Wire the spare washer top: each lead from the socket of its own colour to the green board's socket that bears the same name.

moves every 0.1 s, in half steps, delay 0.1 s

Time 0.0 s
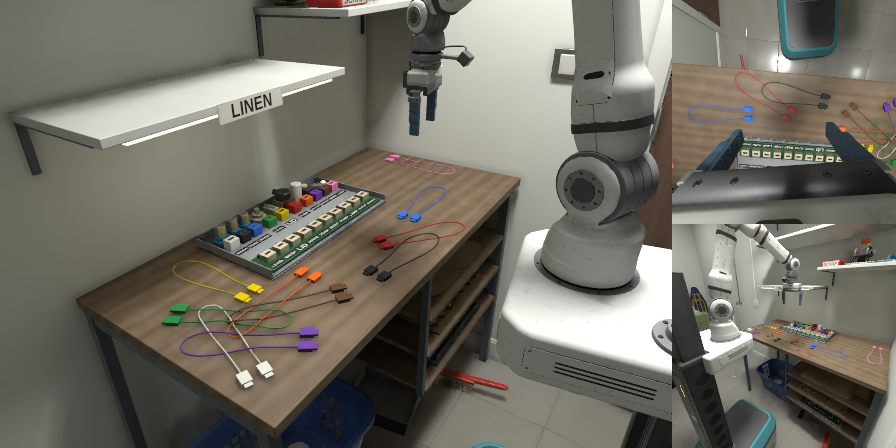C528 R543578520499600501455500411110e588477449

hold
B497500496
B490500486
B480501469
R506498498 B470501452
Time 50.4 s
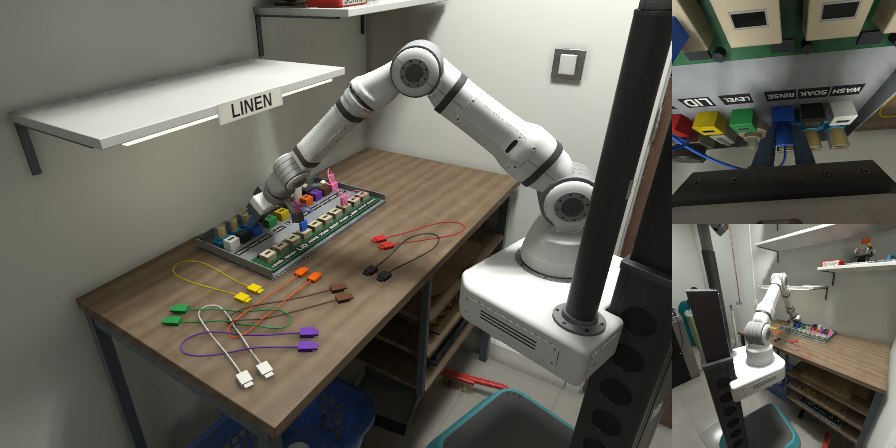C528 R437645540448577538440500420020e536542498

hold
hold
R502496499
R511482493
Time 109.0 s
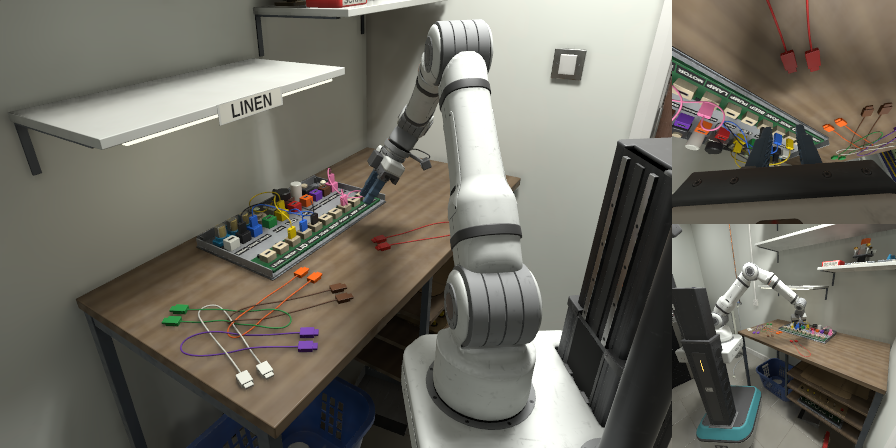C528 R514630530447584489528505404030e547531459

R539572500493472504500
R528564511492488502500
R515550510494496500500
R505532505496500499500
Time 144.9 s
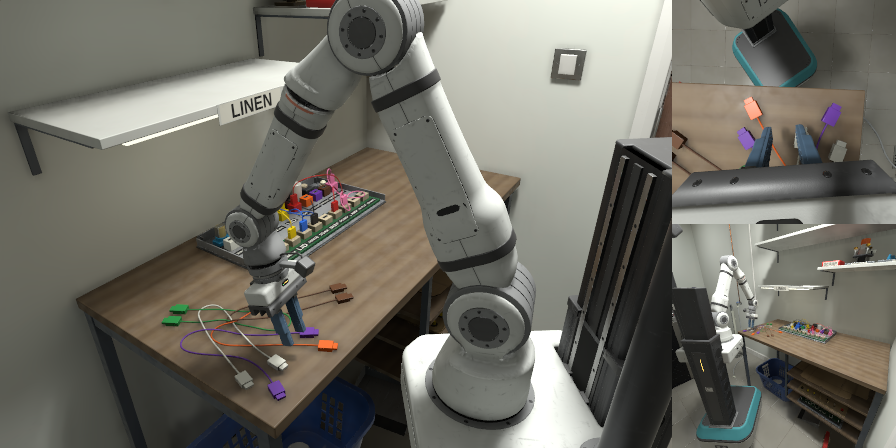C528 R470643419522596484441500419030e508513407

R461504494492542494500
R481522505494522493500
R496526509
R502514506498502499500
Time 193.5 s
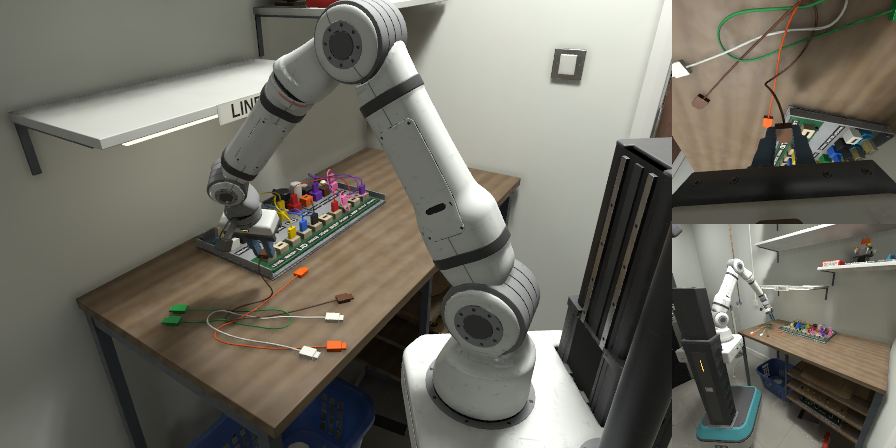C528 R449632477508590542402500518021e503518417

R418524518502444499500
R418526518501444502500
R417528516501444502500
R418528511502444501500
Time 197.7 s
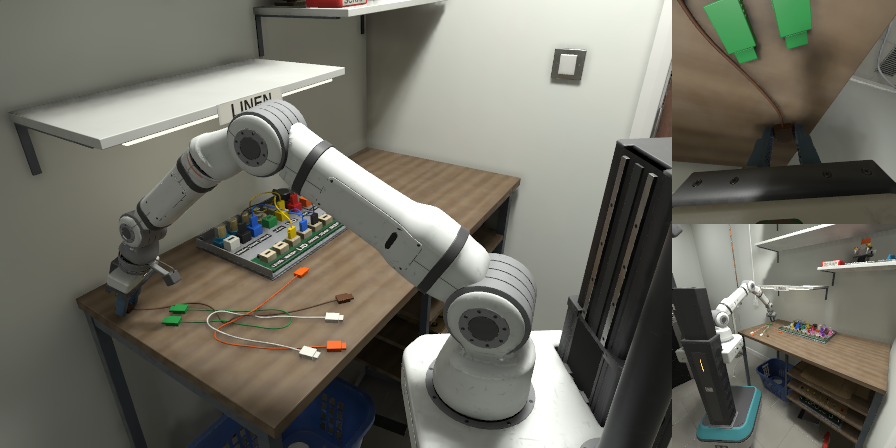C528 R376656463459591511474500403031e470551425

R504498499
R515488496499500498500
R532476489
R555470481498500494500
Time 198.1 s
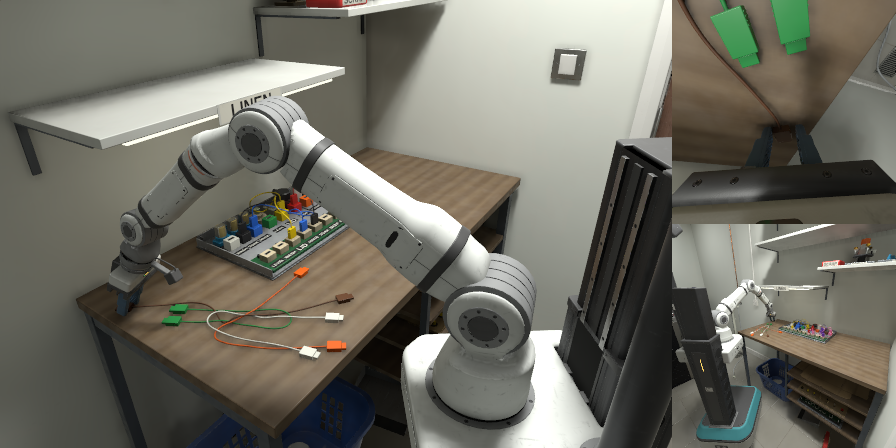C528 R379654462460591511474500403031e473547424

R574470476496502491500
R595480467492502484500
R611492456489500476500
R619502450486498464500
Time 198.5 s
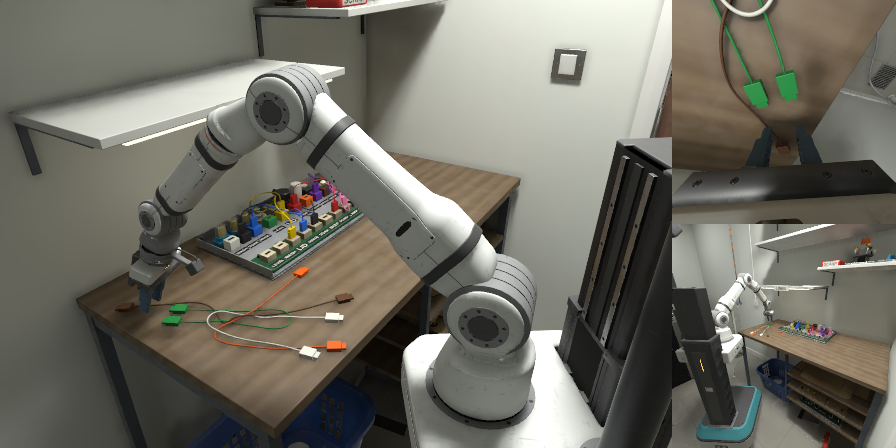C528 R399649455470595506473498404031e482535421

R621504449486494454500
R623504449489492443500
R624500446489492435500
R624490445486498431500
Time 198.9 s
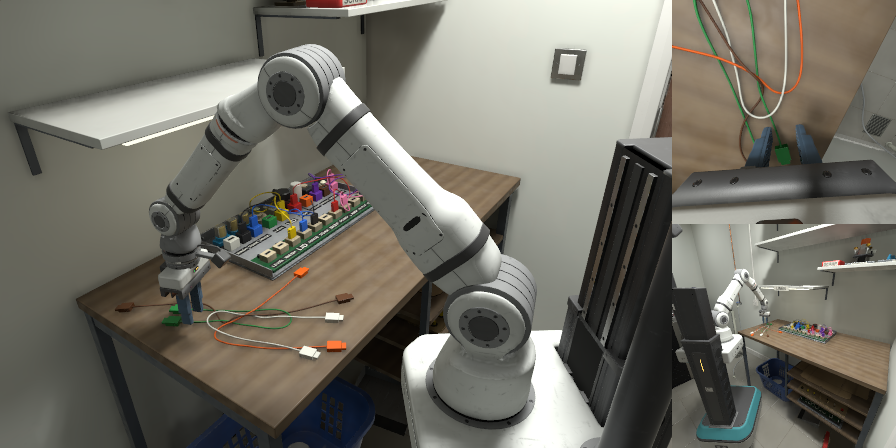C528 R425650443509600497477499403031e484531417

R623480447484508432500
R624472451481516435500
R625470455479520437500
R624472461480516441500
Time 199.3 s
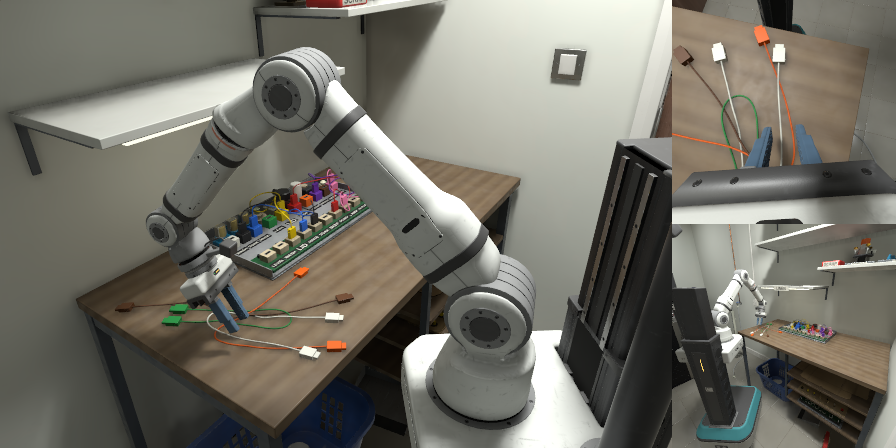C528 R452645433551584481467499406031e483532418

R619478464484510446500
R605486468487508460500
R587496475490506472500
R562506484493504481500
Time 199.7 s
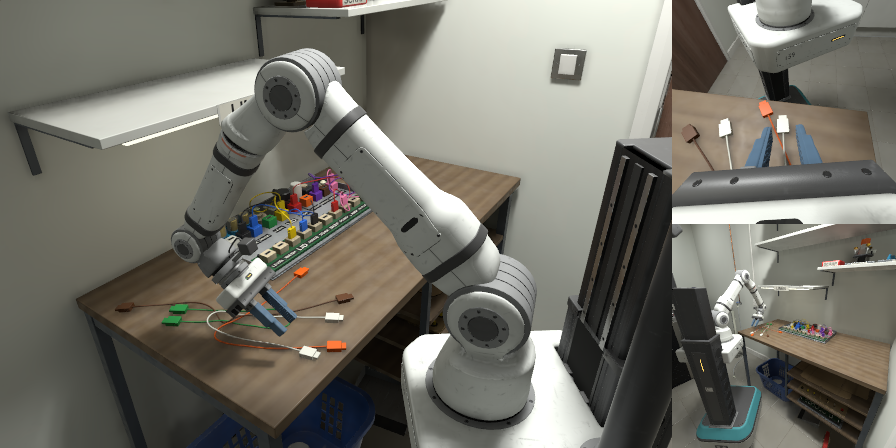C528 R472642427570565470461500408031e484533419

R537514490494502487500
R517512495496500493500
hold
hold
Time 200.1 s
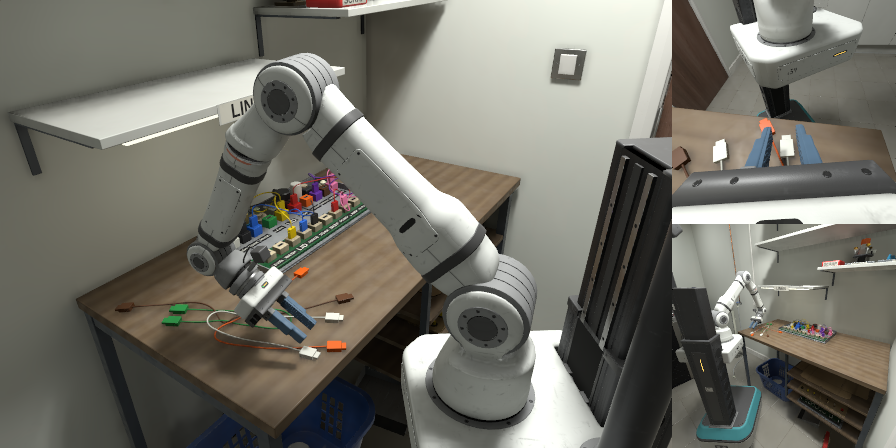C528 R479644425575557468460500408031e483534421

hold
R507510494
R515522488
R519534487
R516538490
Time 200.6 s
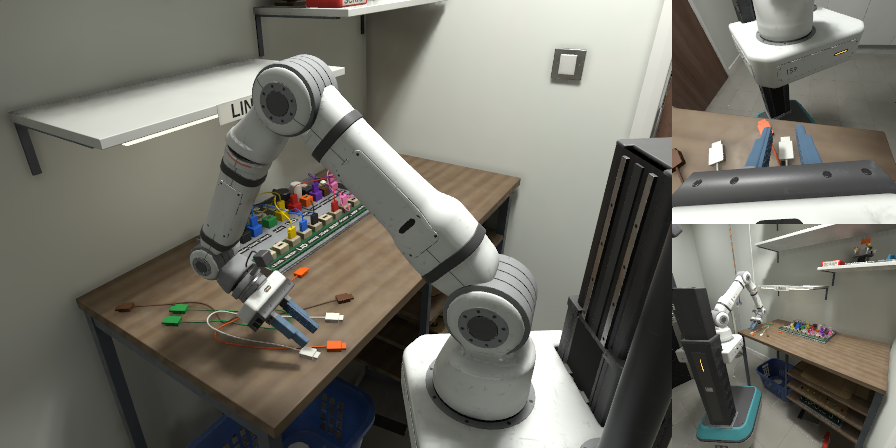C528 R481647423575557468460500408031e482535421

R511536493
R501530498
R490518503
R481504507
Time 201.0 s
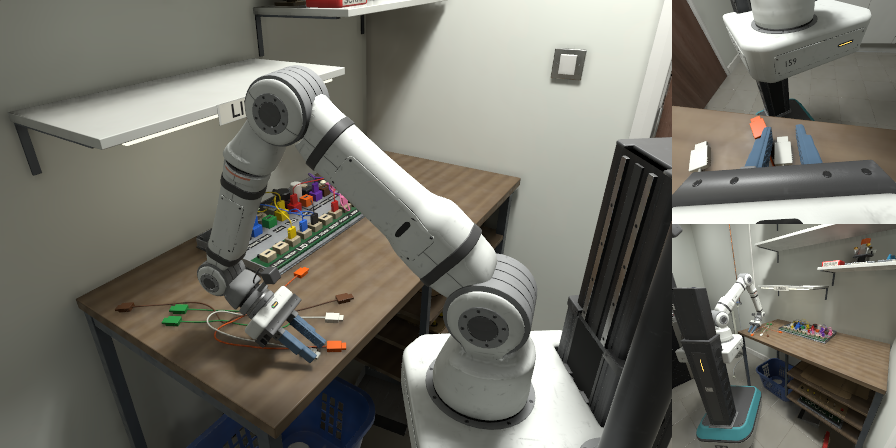C528 R483655422575557467460500408031e478540423

R480500509
R480500509
hold
hold
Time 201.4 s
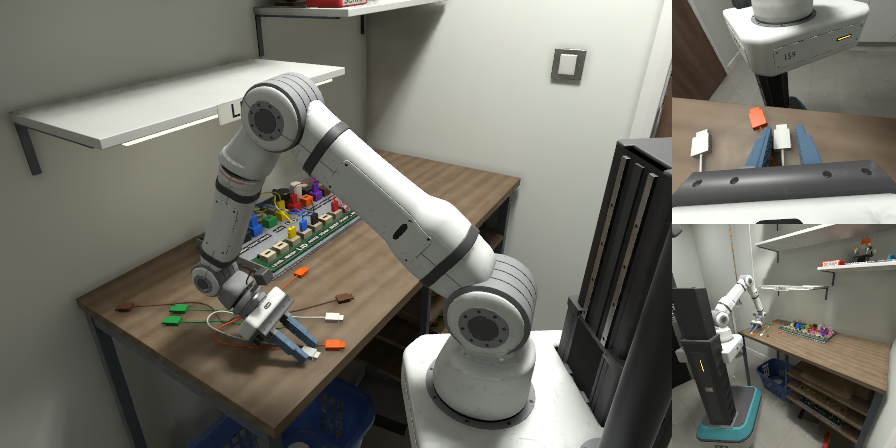C528 R478655424575557467460500408031e477541423

R500500500
hold
hold
hold
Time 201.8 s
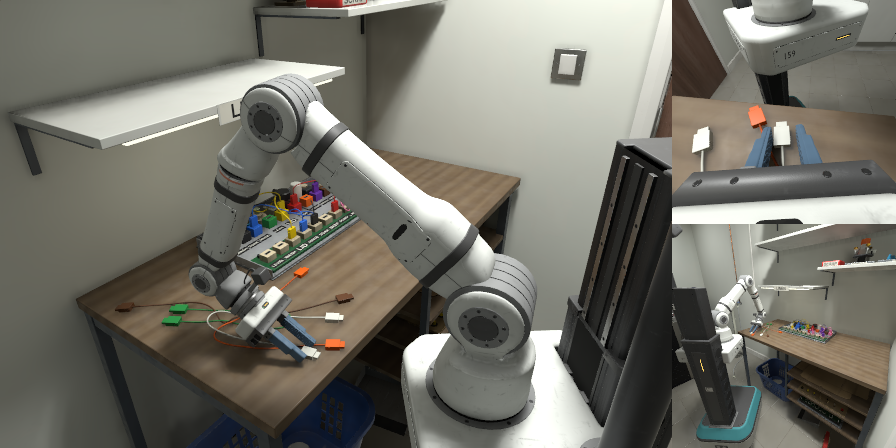C528 R478655424575557468460500408031e477542423

R501500504500502500500
R502500506500502500469
R503500503
hold
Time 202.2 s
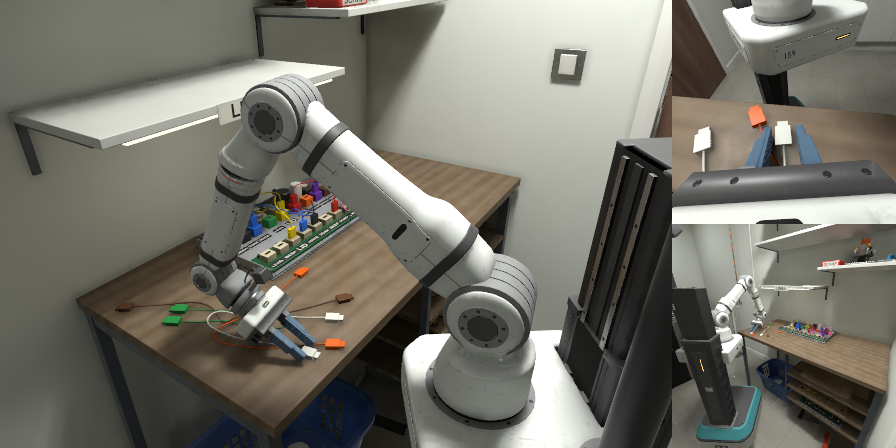C528 R478655425575557467459500409026e477542424

hold
hold
hold
R501480504501502504500
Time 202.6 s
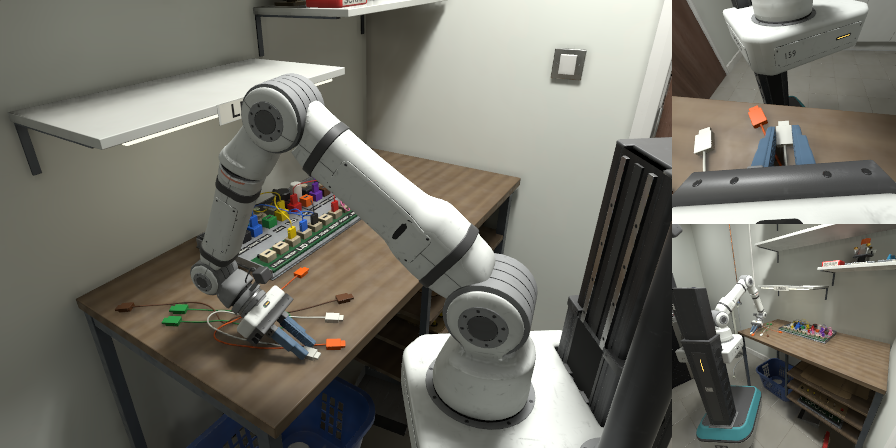C528 R479655424575557467459500409020e477542424

R501460510504504509500
R503444528506510515500
R506438548506518521500
R508434570505530536500
